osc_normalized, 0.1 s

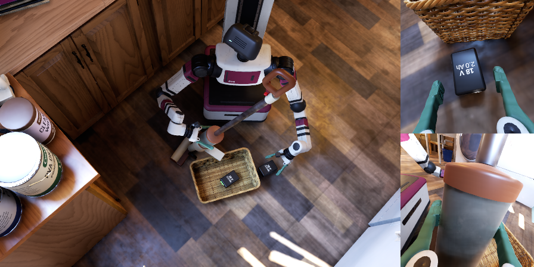R 403 -140 323, 14 95 -29, 99 -16 -4, 97. L 477 222 62, 32 -56 -77, -86 -50 0, 100. Camera 1020 -202 2190, -32 0 -95, -2 100 1

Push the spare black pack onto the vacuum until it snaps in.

[0.000, 0.000, 0.000, 0.000, 0.000, 0.000, -0.77, 0.013, -0.027, -0.037, 0.000, 0.000, 0.000, -1.00]
